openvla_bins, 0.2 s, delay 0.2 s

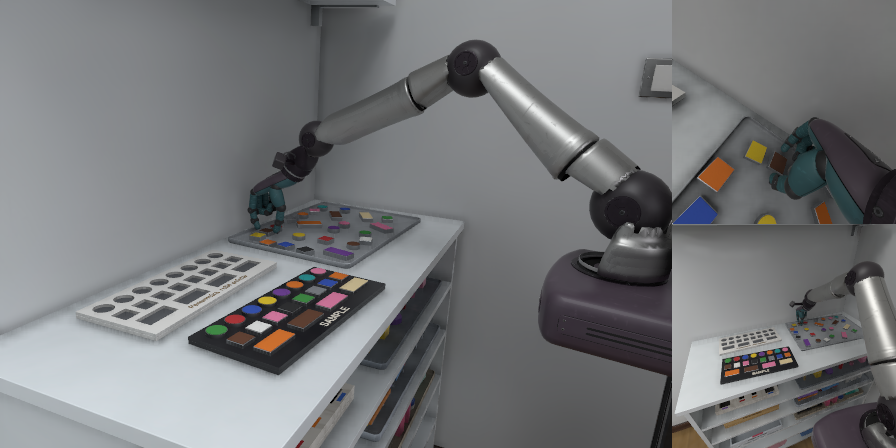R -158 4 1217, -5 96 27, -89 -16 43, 22, tips 15 21 125, 15 73 126, 6 43 74, -10 40 66, -22 39 60. Base. Camera 362, 5 -96 -27

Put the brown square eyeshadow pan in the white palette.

128 128 128 128 128 128 0 128 129 128 128 125 127 128 128 128 128 128 128 128 128 128 128 128 128
